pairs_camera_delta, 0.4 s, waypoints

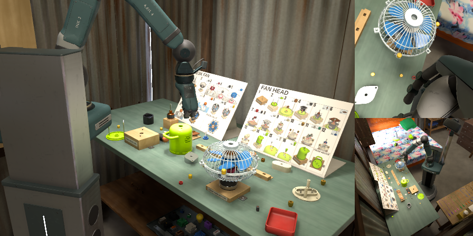R 31 -9 1150, -16 56 81, 25 82 -52, 19, tips 19 6 125, 20 39 115, 5 40 64. Base. Camera 615, 0 -94 -33

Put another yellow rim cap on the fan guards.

position x=+74 y=+66 z=+57 rotation rx=-1.2 ry=-23.9 rz=-14.7 grip=+1 thumb thumb_x=+0 thumb_y=-1 thumb_z=+0 index index_x=+0 index_y=+1 index_z=+0 middle middle_x=+0 middle_y=+0 middle_z=+0 | base forward=+0 left=+0 turn_left=+0.0
